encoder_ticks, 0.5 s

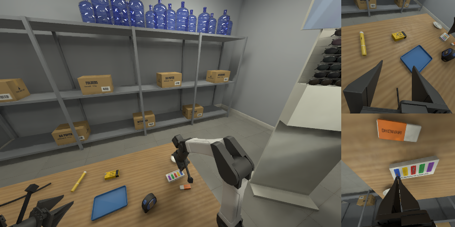R joints 15 9 115 36 92 4, 391 -210 37, 35 7 -94, -18 98 0, 3. L joints -50 -7 138 51 35 95, 320 356 114, 61 -54 -58, -60 -79 11, 75. Camera -71 -23 677, 87 -22 -43, -25 -97 0
2223,2148,3351,2459,3090,2099,3,1477,1968,3622,2627,2450,3128,75

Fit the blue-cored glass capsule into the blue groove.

2223,2155,3369,2427,3092,2101,3,1477,1968,3622,2627,2450,3128,75
